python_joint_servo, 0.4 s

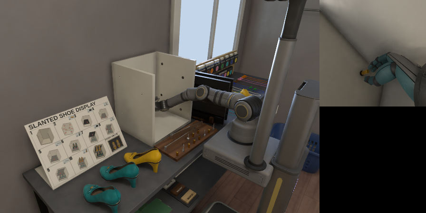R joints 13 87 27 43 85 53 -46, 694 166 125, 0 100 -4, 100 0 0, 21, tips 12 23 105, 20 56 105, 6 57 105. Torso joints 574. Base. Camera -232 986 773, 58 -68 -45, -76 -65 2
arm.servo_j([0.235, 1.526, 0.472, 0.757, 1.492, 0.919, -0.805])
arm.gripper.move(0.021)
arm.move_thumb(0.012, 0.023, 0.105)
arm.move_index(0.020, 0.056, 0.105)
arm.move_middle(0.006, 0.057, 0.105)
torso.move(0.574)
base.move(0.000, 0.000, 0.000)

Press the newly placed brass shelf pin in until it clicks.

arm.servo_j([0.240, 1.499, 0.469, 0.837, 1.539, 0.913, -0.872])
arm.gripper.move(0.022)
arm.move_middle(0.005, 0.057, 0.105)
